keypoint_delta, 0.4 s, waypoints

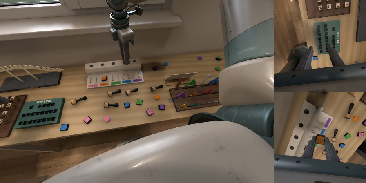R -59 373 424, 1 100 0, 46 -1 -89, 31. L -511 361 152, 0 100 0, -19 0 98, 50. Base. Camera 547, 0 85 53, 100 0 0

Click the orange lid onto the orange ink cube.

R373537497509500494485500505 L500500500
